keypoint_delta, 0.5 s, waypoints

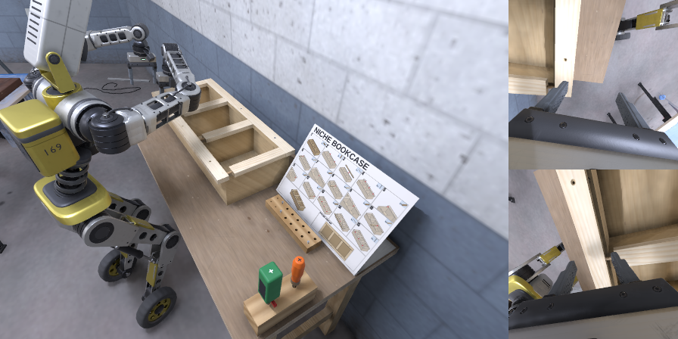R -363 600 1133, -16 98 -9, 85 18 49, 64. L -503 558 1234, -15 98 -8, -86 -18 -49, 88. Base. Camera 810, 0 66 75, 100 -1 0

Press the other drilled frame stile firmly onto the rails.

R501500499 L500500500 B500500515
